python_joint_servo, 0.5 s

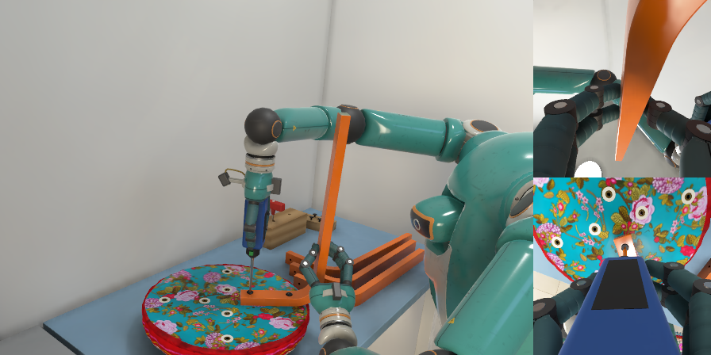R joints 106 18 -70 59 -87 93 -25, 517 74 234, 1 3 -100, -3 -100 -3, 36, tips 0 -25 145, 12 28 146, -12 28 146. L joints 46 56 -78 106 -139 -57 98, 365 39 209, 19 -84 50, 97 24 3, 13, tips 0 22 145, 12 -7 146, -12 -7 144. Torso joints 475. Base. Camera 364 1021 663, 13 -95 -30, -98 -16 7
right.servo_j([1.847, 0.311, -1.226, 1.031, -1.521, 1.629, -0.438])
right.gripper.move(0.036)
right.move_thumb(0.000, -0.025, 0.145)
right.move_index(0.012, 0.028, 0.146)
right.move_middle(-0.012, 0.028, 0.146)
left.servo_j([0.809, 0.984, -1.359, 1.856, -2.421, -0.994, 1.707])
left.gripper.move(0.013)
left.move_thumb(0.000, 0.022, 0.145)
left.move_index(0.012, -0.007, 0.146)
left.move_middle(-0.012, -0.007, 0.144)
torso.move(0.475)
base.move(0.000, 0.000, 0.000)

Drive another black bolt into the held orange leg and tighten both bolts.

right.servo_j([1.827, 0.306, -1.238, 1.035, -1.533, 1.607, -0.437])
right.gripper.move(0.020)
right.move_thumb(0.000, 0.004, 0.132)
right.move_index(0.012, 0.005, 0.139)
right.move_middle(-0.012, 0.004, 0.139)
left.servo_j([0.814, 0.986, -1.357, 1.856, -2.422, -0.995, 1.710])
left.gripper.move(0.000)
left.move_thumb(0.000, -0.004, 0.133)
left.move_index(0.012, 0.011, 0.137)
left.move_middle(-0.012, 0.015, 0.131)
torso.move(0.473)
